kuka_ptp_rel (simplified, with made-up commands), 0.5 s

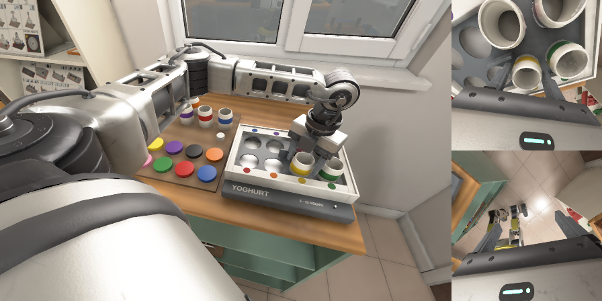R joints 149 70 -120 123 -60 102 -129, 310 -290 285, 0 0 -100, 0 -100 0, 110. L joints 84 35 -89 94 -95 88 57, 467 138 82, 0 0 -100, -5 -100 0, 64. Torso joints 394. Base. Head 46 45. Camera 97 58 449, 49 50 -71, 72 -70 0

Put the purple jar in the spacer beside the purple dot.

R: PTP_REL {A1 0.00, A2 -0.11, A3 0.02, A4 0.00, A5 0.06, A6 -0.03, A7 0.07}
L: PTP_REL {A1 4.97, A2 2.65, A3 3.32, A4 1.58, A5 4.69, A6 5.78, A7 -1.12}
